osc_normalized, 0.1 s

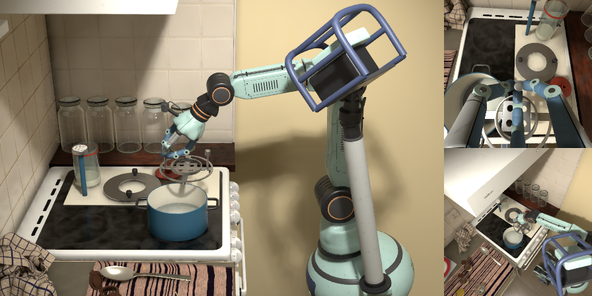R 480 9 1076, 61 -3 -79, -39 -88 -27, 8, tips 0 -13 146, 11 9 146, -8 4 145. Base. Camera 330 1654 1898, -1 -90 -44, -100 0 0

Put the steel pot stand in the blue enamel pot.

[0.028, 0.133, -0.002, 0.000, 0.000, 0.000, 0.82, 0.000, 0.000, 0.000, 0.000, 0.000, 0.000, 0.000, 0.000, 0.000, 0.000, 0.000, 0.000]
